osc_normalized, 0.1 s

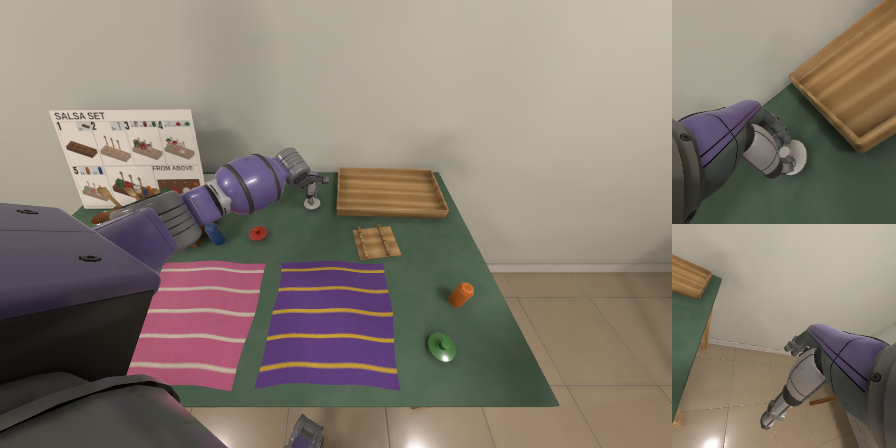R 458 -440 313, 0 0 -100, 100 0 0, 96, tips 15 -12 123, 21 106 124, 4 106 125, -13 107 122. L 602 377 30, 1 0 -100, -92 -39 -1, 23, tips 16 -29 123, 24 -66 125, 6 -68 124, -10 -40 65. Base. Head 28 48. Camera 137 37 536, 59 31 -74, 47 -88 0

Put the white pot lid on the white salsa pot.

[0.000, 0.000, 0.000, 0.000, 0.000, 0.000, -1.00, 0.000, 0.000, 0.000, 0.000, 0.000, 0.000, 0.000, 0.000, 0.000, 0.000, 0.000, 0.000, 0.000, 0.000, 0.000, 0.000, 0.000, 0.000, 0.35, 0.000, 0.000, 0.000, 0.000, 0.000, 0.000, 0.000, 0.000, 0.000, 0.000, 0.000, 0.000, 0.000, 0.000, 0.000, 0.000, 0.000]
